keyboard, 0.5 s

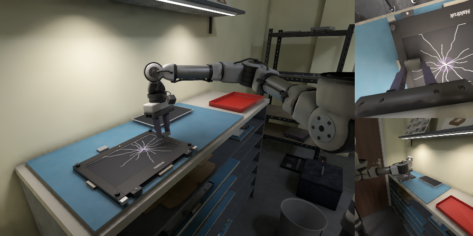R -59 315 666, 12 99 -9, -62 0 -79, 35. Base. Camera 376, -1 36 93, 100 2 0

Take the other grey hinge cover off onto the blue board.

> a89 f7 w88 i3 j4 x35
